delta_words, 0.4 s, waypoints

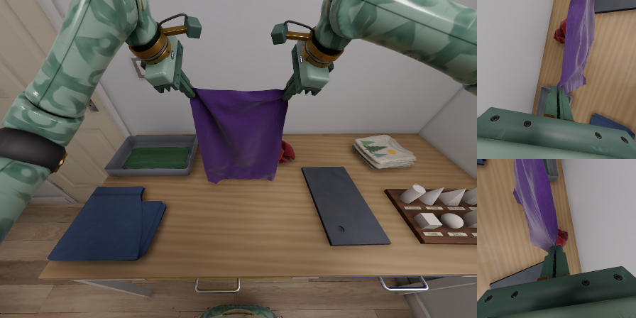R 129 193 426, -20 86 47, -1 -49 87, 2. L -127 185 425, 25 85 47, 0 49 -87, 2. Base. Head 0 46. Camera 599, 0 72 70, 100 0 0

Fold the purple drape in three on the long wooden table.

R right 5 down 20 near 20 tipaway 0 close 1 L left 5 down 20 near 20 tipaway 0 close 1 B500499500
